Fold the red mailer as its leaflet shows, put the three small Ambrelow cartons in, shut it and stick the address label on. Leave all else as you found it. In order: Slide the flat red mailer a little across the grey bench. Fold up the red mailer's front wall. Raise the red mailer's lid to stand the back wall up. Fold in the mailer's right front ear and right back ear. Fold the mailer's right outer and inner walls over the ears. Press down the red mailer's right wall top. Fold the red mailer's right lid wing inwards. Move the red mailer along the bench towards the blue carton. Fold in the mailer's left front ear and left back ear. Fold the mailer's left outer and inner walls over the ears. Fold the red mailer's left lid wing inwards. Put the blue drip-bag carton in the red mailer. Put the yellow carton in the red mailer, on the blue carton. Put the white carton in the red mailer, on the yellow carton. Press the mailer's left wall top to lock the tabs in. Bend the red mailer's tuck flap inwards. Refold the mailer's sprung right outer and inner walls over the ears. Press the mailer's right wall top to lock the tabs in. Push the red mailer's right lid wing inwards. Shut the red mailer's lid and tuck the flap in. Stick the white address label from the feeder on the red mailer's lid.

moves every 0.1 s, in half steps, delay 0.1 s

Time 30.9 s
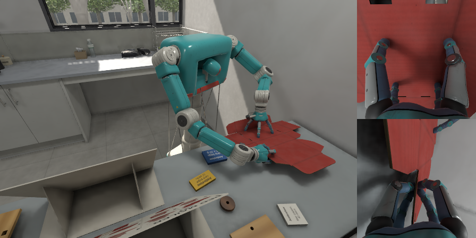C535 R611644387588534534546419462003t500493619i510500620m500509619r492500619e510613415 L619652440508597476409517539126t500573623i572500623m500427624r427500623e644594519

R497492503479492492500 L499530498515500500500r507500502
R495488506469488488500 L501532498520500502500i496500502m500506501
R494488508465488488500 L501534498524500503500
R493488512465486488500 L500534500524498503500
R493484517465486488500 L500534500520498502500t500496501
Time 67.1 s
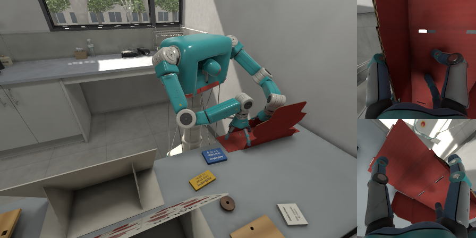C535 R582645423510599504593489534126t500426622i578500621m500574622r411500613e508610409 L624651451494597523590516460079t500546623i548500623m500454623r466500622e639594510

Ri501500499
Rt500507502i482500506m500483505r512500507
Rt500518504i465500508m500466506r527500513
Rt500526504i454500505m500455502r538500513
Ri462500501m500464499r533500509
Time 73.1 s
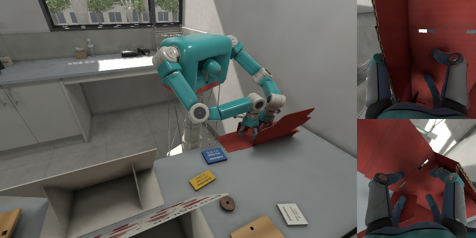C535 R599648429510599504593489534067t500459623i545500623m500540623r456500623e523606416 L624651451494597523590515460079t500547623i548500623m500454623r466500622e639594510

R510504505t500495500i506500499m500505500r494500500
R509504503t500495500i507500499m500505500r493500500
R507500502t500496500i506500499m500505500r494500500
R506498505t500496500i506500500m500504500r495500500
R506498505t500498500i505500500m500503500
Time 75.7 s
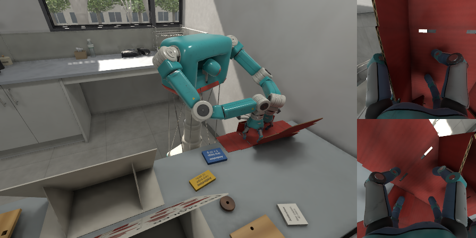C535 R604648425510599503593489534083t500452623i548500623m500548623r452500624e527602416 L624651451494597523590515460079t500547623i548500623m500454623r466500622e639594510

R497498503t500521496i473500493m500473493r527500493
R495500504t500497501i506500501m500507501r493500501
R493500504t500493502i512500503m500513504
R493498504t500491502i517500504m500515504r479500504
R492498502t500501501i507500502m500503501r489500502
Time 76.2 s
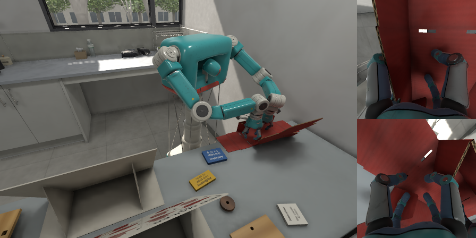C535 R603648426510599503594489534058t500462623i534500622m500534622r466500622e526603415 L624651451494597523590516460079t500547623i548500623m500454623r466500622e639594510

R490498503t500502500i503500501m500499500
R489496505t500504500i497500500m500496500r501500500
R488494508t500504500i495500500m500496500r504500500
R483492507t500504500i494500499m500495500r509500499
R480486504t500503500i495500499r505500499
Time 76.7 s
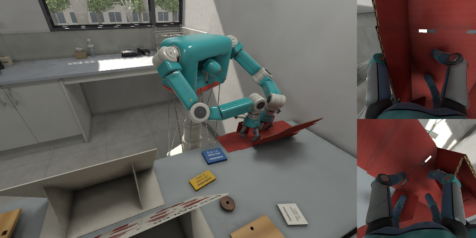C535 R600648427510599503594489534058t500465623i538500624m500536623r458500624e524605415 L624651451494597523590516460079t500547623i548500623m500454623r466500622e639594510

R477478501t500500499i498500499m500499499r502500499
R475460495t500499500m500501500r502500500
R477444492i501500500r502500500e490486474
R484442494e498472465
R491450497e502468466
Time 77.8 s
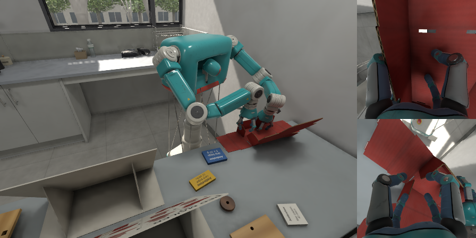C535 R592633427510599504594489534055t500466623i534500623m500534623r465500623e520600406 L624651451494597523590516460079t500547623i548500623m500454623r466500622e639594510

R502498501
hold
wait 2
R489494497498502492500e480498483
R475488493495504483500e455498468
R459486487494506475500e427510466
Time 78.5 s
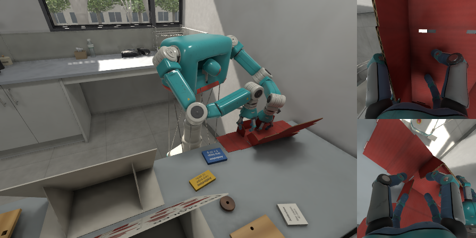C535 R592633427511599503594489534055t500466623i534500623m500534623r465500623e519600405 L624651451494597523590516460079t500547623i548500623m500454623r466500622e639594510

R451484483494508466500
R452482479493508464500
R462484472491510463500
R486490460491510465500e423524502
R508494450491508465500e435526511
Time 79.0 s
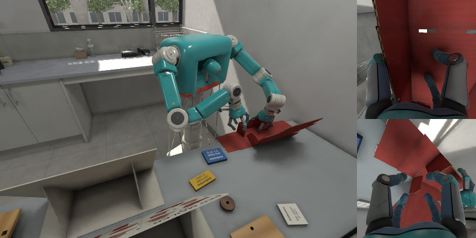C535 R580628422540591496588462529055t500466623i534500623m500534623r465500623e496604399 L624651451494597523590516460079t500547623i548500623m500454623r466500622e639594510

R519496444491508463500
R520498442491510465500
R520504442493508469500
R522510441494506475500
R524518442497504484500
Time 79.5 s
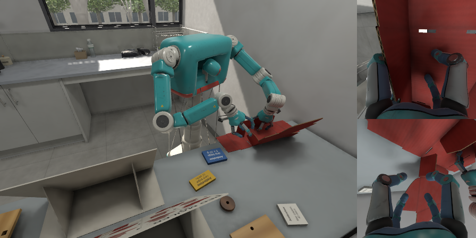C535 R584627409565575487575440526055t500466623i534500623m500534623r465500623e482609401 L624651451494597523590516460079t500547623i548500623m500454623r466500622e639594510

R527524450
R535518471
R543508495
R540500515
R531492526
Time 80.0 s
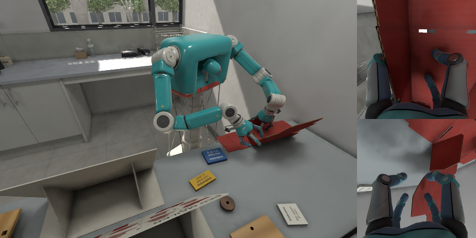C535 R593632398571568484570433525055t500466623i534500623m500534623r465500623e485609402 L624651451494597523590516460079t500547623i548500623m500454623r466500622e639594510

R512484538
R494478548
R484478551
R484482551
R487488546
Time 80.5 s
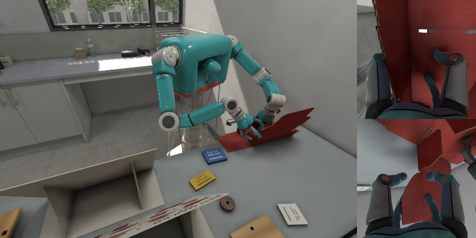C535 R595628408571568484570433525055t500466623i534500623m500534623r465500623e489611405 L624651451494597523590516460079t500547623i548500623m500454623r466500622e639594510

R488492543
R490496535
R491498526
Rr501500500
R499498498
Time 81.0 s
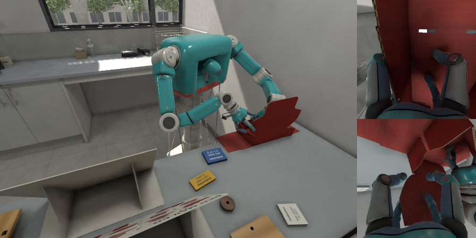C535 R592626418571568484570433525055t500466623i534500623m500534623r465500623e489614408 L624651451494597523590516460079t500547623i548500623m500454623r466500622e639594510

R499498477
R492498461
R471500461
R448502474
R433506508
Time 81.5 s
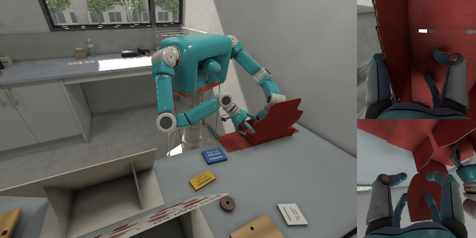C535 R589626413571568484570433525055t500466623i534500623m500534623r466500623e484613405 L624651451494597523590516460079t500546623i548500623m500454623r466500622e639594510

R432512539
R444512550
R458510546
R477506528
hold
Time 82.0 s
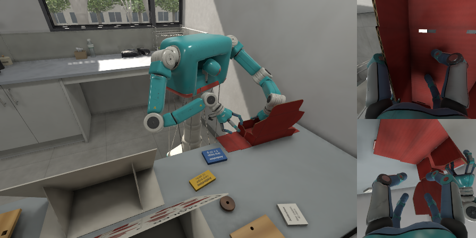C535 R574629419571568484570433525055t500466623i534500623m500534623r466500623e469615410 L624651451494597523590516460079t500547623i548500623m500454623r466500622e639594510

hold
hold
R496502507496492501500
R490504516493484504500
R482508522492474507500
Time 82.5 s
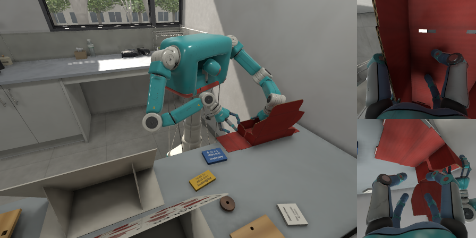C535 R571630423571568486569434529055t500466623i534500623m500534623r466500623e468615411 L624651451494597523590516460079t500547623i548500623m500454623r466500622e639594510

R480510529490468509500
R475512528490466509500
R472512525490464509500
R468516518488462510500
R466518510488462510500
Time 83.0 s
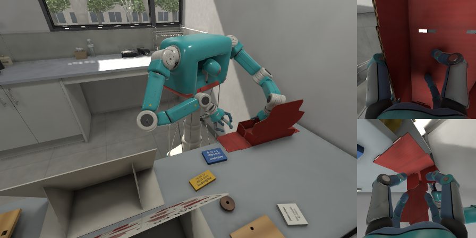C535 R564633430568573500561443555055t500466623i534500623m500534623r466500623e463609404 L624651451494597523590516460079t500547623i548500623m500454623r466500622e639594510

R464518507490464509500
R464518507490464509500
R464520507488464510500
R464522507488464510500
R464528507490466509500
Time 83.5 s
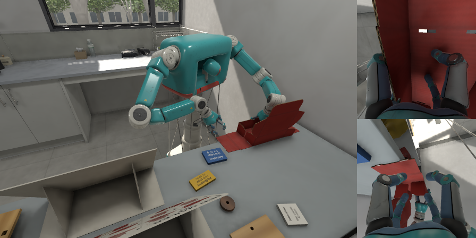C535 R554639432559579513543455578055t500466623i534500623m500534623r466500623e457598397 L624651451494597523590516460079t500547623i548500623m500454623r466500622e639594510

R470536505492472507500
R485552500495482506500
R502564499
R520556504
R532540509
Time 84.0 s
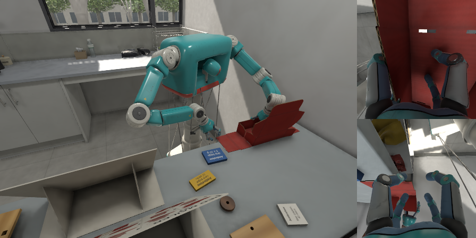C535 R549653433553583519531460586055t500466623i534500623m500534623r466500623e455595395 L624651451494597523590516460079t500547623i548500623m500454623r466500622e639594510

R543520512
R546504515
R539492513
R528480508
R516462506
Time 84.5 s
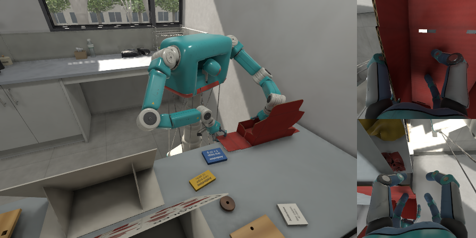C535 R559656436553583519531460586055t500466623i534500623m500534623r466500623e465603398 L624651451494597523590516460079t500547623i548500623m500454623r466500622e639594510

R512446505
R514438506
R519438507
R524440510
R530442510
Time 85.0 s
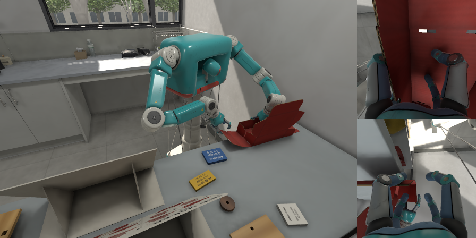C535 R563642438553583519531460586055t500465623i534500623m500534623r466500623e471600394 L624651451494597523590516460079t500547623i548500623m500454623r466500622e639594510

R535446510
R538448514
R542452514
R544458516
R549462518t500501499
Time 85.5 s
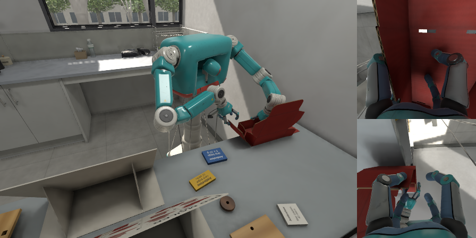C535 R573629441553583519531461587056t500465623i534500623m500534623r466500623e485597391 L624651451494597523590516460079t500547623i548500623m500454623r466500622e639594510

R549468518
R538478514
R518490505
R488504495
R465516488t500502500
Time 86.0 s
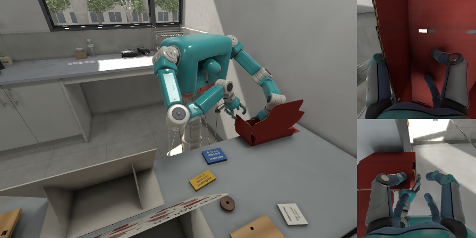C535 R581623444552583519531461587056t500465623i534500623m500534623r466500623e498596392 L624651451494597523590516460079t500547623i548500623m500454623r466500622e639594510

R448530480
R441538476
R439540479
R438538483
R433524491t500499500
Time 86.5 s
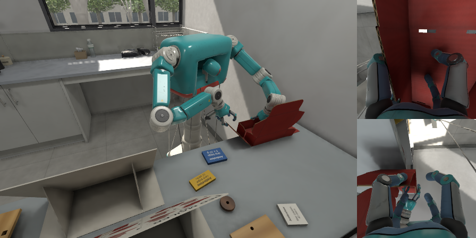C535 R568631440553583519531461587054t500467623i534500623m500534623r466500623e481597391 L624651451494597523590516460079t500547623i548500623m500454623r466500622e639594510

R429510499t500501500i499500500m500498500r502500500
R427516495499500498500t500500501m500499500r501500500
R428532488
R442538486t500499500m500501500
R461532489501500498500
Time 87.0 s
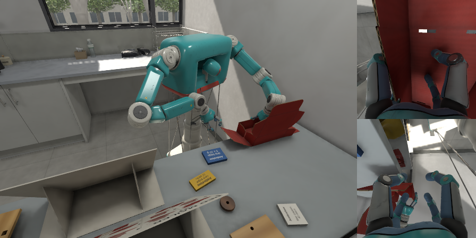C535 R548639437553582519531460586053t500466624i533500623m500533623r467500623e458593393 L624651451494597523590516460079t500547623i548500623m500454623r466500622e639594510

R481520491
R493506496500500500500
hold
hold
R512502484m500499500r501500500
R521504465t500501500r501500500
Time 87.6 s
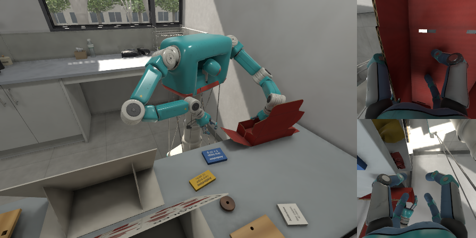C535 R544642436554582519530459586055t500466623i533500623m500534623r467500623e450591395 L624651451494597523590516460079t500547623i548500623m500454623r466500622e639594510

R529508445r500500501
R538510432t500500501i501500500m500501500r499500500e523484480
R544510437t500499500m500501500e530492482
R545506449t500497500i503500501m500503500r497500500e535496485
R545492468r497500500e538498487
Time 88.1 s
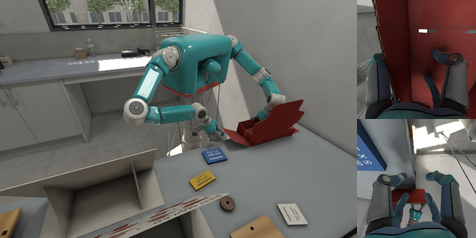C535 R552645422554582519531460586054t500466624i534500623m500534623r467500623e456588390 L624651451494597523590516460079t500547623i548500623m500454623r466500622e639594510

R543478485i502500500r497500500e538500487
R543466497e540500488
R543458506m500501500e540498488
R545456511i501500500m500501500e545500491
R548458515t500496500i504500500m500505500r497500500
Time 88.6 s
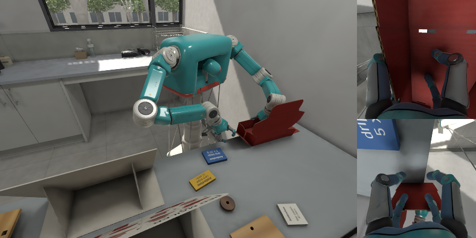C535 R564639418554582519531460586059t500464623i536500623m500536623r463500623e466587387 L624651451494597523590516460079t500547623i548500623m500454623r466500622e639594510

R549462517502500499500m500506500
R549468518m500506500r497500500
R552476520t500496500i505500500m500508500r495500500
R554482519501500502500m500508500
R556492521499500504500t500495500i506500500m500509499r494500500
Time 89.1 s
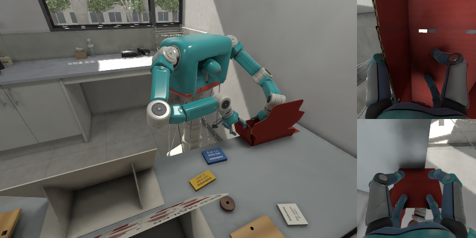C535 R576631423554582520530459586068t500459623i540500623m500541623r460500623e481588385 L624651451494597523590516460079t500547623i548500623m500454623r466500622e639594510

R558500520497500505500i504500500m500508499
R559508522498500507500t500496500i504500500m500508499r496500500
R554518521497500509500t500498500i502500500m500505500r498500500
R550530520496500514500i501500500m500504500
R541538517494500516500t500503500i497500500m500498501r503500500
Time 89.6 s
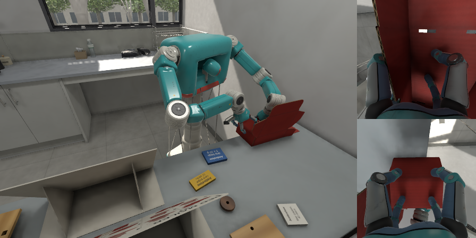C535 R591632428550585518532463587081t500454623i546500623m500548622r454500623e499589388 L624651451494597523590516460079t500547623i548500623m500454623r466500622e639594510

R529540512493500519500t500506499i491500499m500490500r509500499
R517538507494500521500t500513498i481500497m500478498r518500497
R510532505494500521500t500520496i472500493m500469493r529500493
R505526503493500519500
R507522502494502516500t500508498i483500496m500489497r512500497
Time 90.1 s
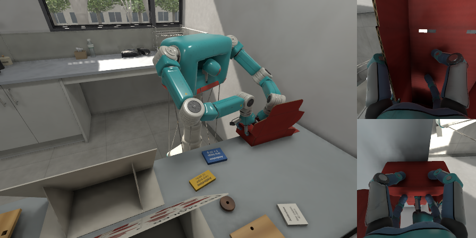C535 R597641430536592513537473589061t500462622i539500622m500537622r462500622e514589394 L624651451494597523590516460079t500547623i548500623m500454623r466500622e639594510

R507520504494502514500t500499500i493500499m500504502r498500501
R509516502487502512500t500498501i493500500m500506503r496500502
R507516502480502510500t500500501i492500500m500503502r498500502
R506512498473502508500t500502500i491500499m500498500r502500500
R503508497468504505500t500504499i489500497m500495498r504500498
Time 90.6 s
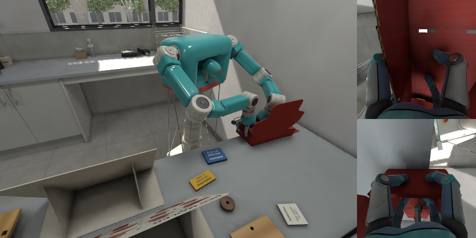C535 R597646430521598502541490591046t500468621i532500621m500527621r474500620e522587397 L624651451494597523590516460079t500547623i548500623m500454623r466500622e639594510

R504504493465504502500t500513497i480500494m500485495r514500495
R505502490464504498500t500513497i480500494m500483495r514500496
R507498488463504495500t500513496i479500493m500484494r513500496
R507494489462502493500t500512496i479500492m500488496r511500496
R507494489462502491500t500512496i478500491m500491497r511500496
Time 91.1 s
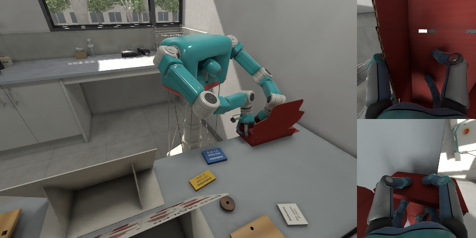C535 R596648427518594471543519588024t500478620i523500620m500515617r485500617e529585402 L624651451494597523590515460079t500547623i548500623m500454623r465500622e639594510

R507492489461504489500t500512496i478500491m500492498r512500495
R509492489461504489500t500507498i484500493m500497500r508500497
R508492485461504489500t500504499i487500494m500500501r507500497
R506492484461504487500t500502499i490500496m500502502r505500497
R503492482461504487500t500499500i493500498m500505503r502499498
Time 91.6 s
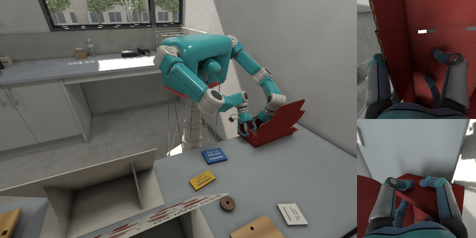C535 R597647424524577441547544576012t500485619i517500620m500510617r488500618e535585407 L624651451493597523590515460080t500548623i547500623m500454623r464500622e639594510

R501494483465504490500t500497501i496500499m500507503r500499499
R497498484475502493500t500495502i498500500m500507503r498499500
R497502489484502496500i499500500m500503501r496500502
Rt500499500i497500499m500499499r499500501
Rt500503498i495500497m500495497r503500499
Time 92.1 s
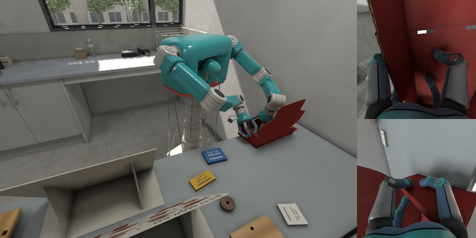C535 R598645421528560425552556564023t500481621i517500620m500517621r485500619e539586412 L624651451493597523590515460080t500548623i547500623m500454623r463500622e639594510

Rt500504498i494500497m500494497r505500498
Rt500504498i493500496m500494497r507500497
Rt500504499i492500496m500494497r508500496
R497506490496498499500t500505499i490500496m500493497r510500496
R503506482496494499500t500503500i491500497m500494499 L493522512
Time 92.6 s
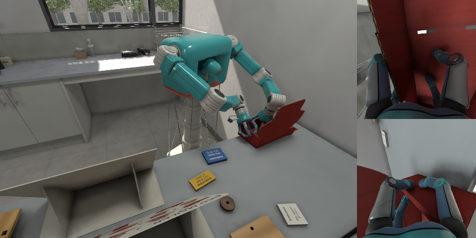C535 R598645421528559424553557563015t500485619i515500619m500513618r485500620e539586412 L624651451493597523590515460081t500548623i547500623m500454623r463500622e639594510

R510506472494488500500t500501501i493500498m500497500r507500498 L493524512
R517506459496482499500t500498501i496500499m500501501r502500500 Lt500503501i503500500m500495500r486500501
R522506454495478497500t500497502i499500500m500503502r499500501 L493524512t500496501i500500499m500499500r499500501
R522504454495480497500t500496501i501500500m500505502r497500501
R519504461496484499500t500496502i502500501m500506502r496500502 Lt500502500i502500500m500498500r490500501
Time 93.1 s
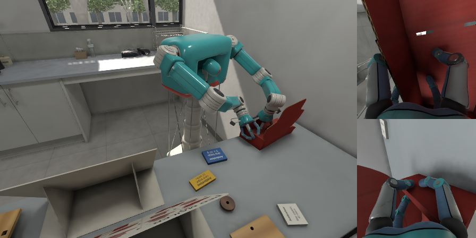C535 R602645416537559428545557569015t500485620i516500620m500513619r486500620e537583408 L624651451493597522590516460084t500549623i548500623m500452623r460500622e639594510

R512504471t500495502i506500503m500508503r493500503
Rt500496502i507500503m500508503r492500503
Ri504500502
Rm500502501r497500501
R501506489498498499500m500499500r501500500
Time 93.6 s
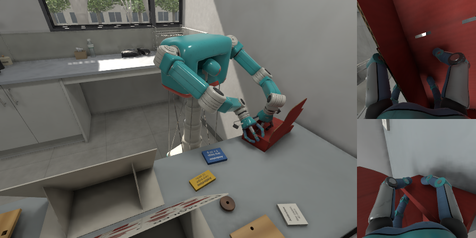C535 R604645412542558430540557572031t500479623i522500623m500523623r477500623e536581405 L623651451492597522590516459086t500550622i550500623m500450623r458500622e639594511

R501504489505494503500r501500500
R502504491513490509500
R502502491519486513500
R502502491524484516500
R508502491521486515500
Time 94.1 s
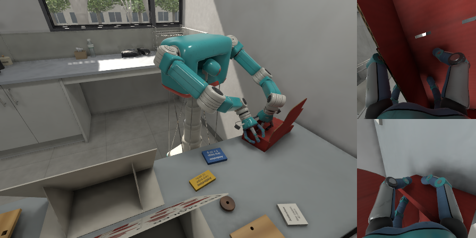C535 R604646412542568440530552580030t500478623i522500624m500522623r478500623e534579402 L623651451492597522590516459086t500550622i550500623m500450623r458500622e639594511

R515502487516488510500
R521502479510492505500
R520502477507496504500
R519502480506496505500
R514502483
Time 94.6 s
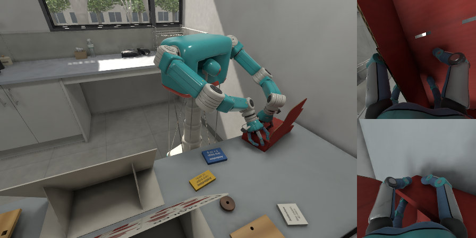C535 R608647408540577451521545587030t500478623i522500624m500522623r478500623e532576398 L623651451492597522590516459086t500550622i550500623m500450623r458500622e639594511

R509500489502498501500
hold
hold
hold
R501498502493502496500 L496522514
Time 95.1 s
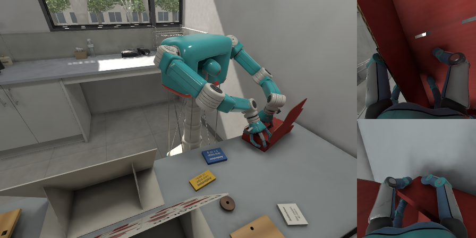C535 R610647406540579453518543588030t500478623i522500624m500522623r478500623e532575398 L623651451492597522590516459086t500550622i550500623m500450623r458500622e639594511

R499496502486502489500
R497492503478502484500
R496490501473504479500e505512511 L496520514
R497496503475504480500e508514514
R499504504483502484500
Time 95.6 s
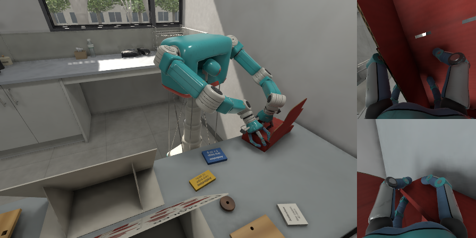C535 R609646406548564440527554579030t500478623i522500624m500522623r478500623e532577400 L623651451492597522590516459086t500550622i550500623m500450623r458500622e639594511

R499516502491502492500
R499530504495502497500
R501534504
R504530505
R504532505r502500499
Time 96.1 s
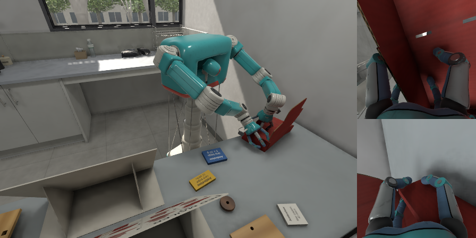C535 R608647405551559438529556577030t500478623i522500624m500522623r477500624e532580401 L623651451492597522590516460087t500551622i550500623m500450623r457500622e639594511

R503532503
R503532503r501500500
hold
R503526503
R503520503t500498500i502500500m500502500r498500500
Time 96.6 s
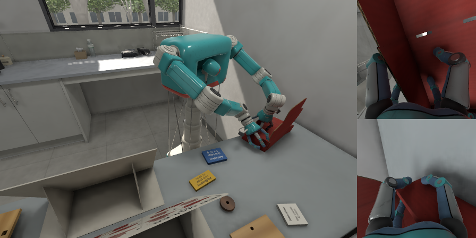C535 R608648406551562441527554580030t500478623i522500624m500522623r478500623e531580400 L623651451492597522590516459087t500551622i550500623m500450623r457500622e639594511

R503510503
R501500504t500496500i503500500m500503500r497500500
R502496506t500496500i503500500m500504500r497500500
R502494506i503500500r497500500
R502492508t500496500i504500500m500504500r496500500 L497522511507498504500
